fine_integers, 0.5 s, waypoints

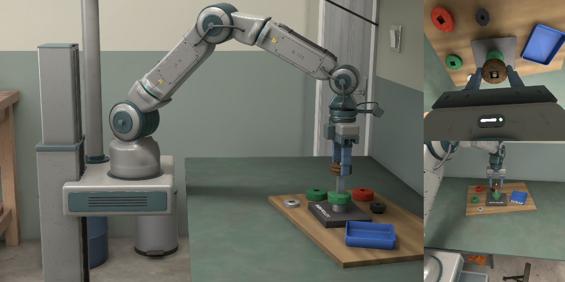R 599 -253 148, 1 0 -100, 9 -100 0, 54. Base. Camera 194 -1747 549, 5 98 -22, 100 -5 0
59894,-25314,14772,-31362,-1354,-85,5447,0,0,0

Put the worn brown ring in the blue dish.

60905,-29943,19302,-31408,-230,-84,4968,0,0,-1
